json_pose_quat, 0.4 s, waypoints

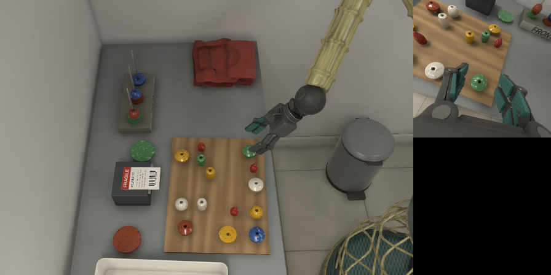R 674 -152 96, 58 17 -79, 28 -96 0, 65. Base. Camera 688 596 1234, 10 -54 -84, -98 -18 -1
{"arm": {"position": [0.674, -0.152, 0.096], "rotation": [0.046, -0.937, -0.134, -0.318], "gripper": 0.065}, "base": [0.000, 0.000, 0.000]}

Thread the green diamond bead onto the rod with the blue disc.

{"arm": {"position": [0.694, -0.147, 0.041]}}
